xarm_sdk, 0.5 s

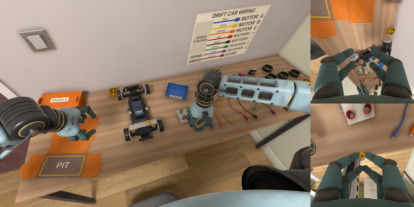R 358 -285 99, -17 5 -98, -26 -97 0, 10, tips 19 -13 131, 19 13 131, -19 7 131, -19 -4 130. L 436 133 203, 37 -27 -89, 87 -23 43, 36, tips 19 26 131, 19 -26 131, -19 -26 131, -19 26 131. Base. Head -17 53. Camera 123 -23 657, 58 -18 -80, -29 -96 0
right.set_servo_cartesian([358.2, -284.6, 99.1, -179.8, 10.4, -14.8])
right.set_gripper_position(78)
right.move_thumb(18.6, -13.1, 130.5)
right.move_index(18.6, 13.4, 130.9)
right.move_middle(-18.6, 7.0, 130.6)
right.move_ring(-18.6, -4.1, 130.4)
left.set_servo_cartesian([436.0, 132.9, 203.0, 154.2, 8.6, 71.4])
left.set_gripper_position(275)
left.move_thumb(18.6, 26.1, 131.1)
left.move_index(18.6, -26.2, 131.0)
left.move_middle(-18.6, -25.9, 131.3)
left.move_ring(-18.6, 25.9, 131.0)
base.move(0.0, 0.0, 0.0)
head.move(-17.1, 52.7)

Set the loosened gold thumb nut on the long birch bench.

right.set_servo_cartesian([359.6, -285.7, 20.8, -179.8, 10.1, -30.3])
right.set_gripper_position(0)
right.move_thumb(18.5, -4.3, 127.0)
right.move_index(18.6, 0.6, 125.8)
right.move_middle(-18.6, -4.7, 125.1)
right.move_ring(-18.6, 8.4, 123.6)
left.set_servo_cartesian([436.2, 132.8, 202.5, 154.3, 8.6, 71.4])
left.set_gripper_position(274)
left.move_thumb(18.6, 26.3, 131.1)
left.move_index(18.6, -26.5, 131.4)
left.move_middle(-18.6, -26.3, 131.4)
left.move_ring(-18.6, 26.2, 131.4)
